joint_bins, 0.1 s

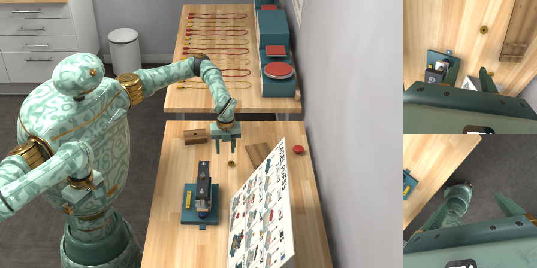R joints 125 64 -85 124 -115 136 -167, 359 -278 1143, 0 0 -100, 0 -100 0, 110. L joints 100 71 -93 115 123 -108 25, 428 353 960, -1 3 -100, 81 58 0, 45. Torso joints 300. Base. Camera 1171 -887 2147, -45 65 -61, 84 55 -3

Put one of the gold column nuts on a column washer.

128 128 128 128 128 128 128 255 118 138 127 124 116 143 126 105 128 128 128 128
